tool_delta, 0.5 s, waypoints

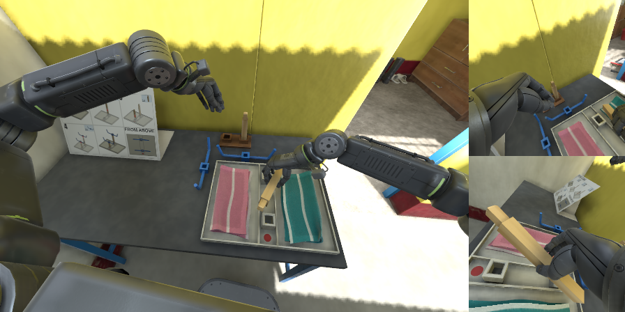R 121 476 291, -14 96 -24, -90 -2 43, 19, tips 13 22 104, 17 54 105, 3 54 105, -10 53 103, -24 51 92. L -41 283 408, 42 90 -7, -17 0 -99, 0, tips 13 -37 105, 18 -45 106, 4 -42 105, -11 -42 102, -23 -44 92. Base. Camera 609, 0 77 64, 100 0 0

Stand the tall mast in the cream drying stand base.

R480511462471552547485t500518495i500489497m500495498r500497500l500500500 L500500500500500500500t501496498i500503499m500502499r500500500l500500500 B500500500
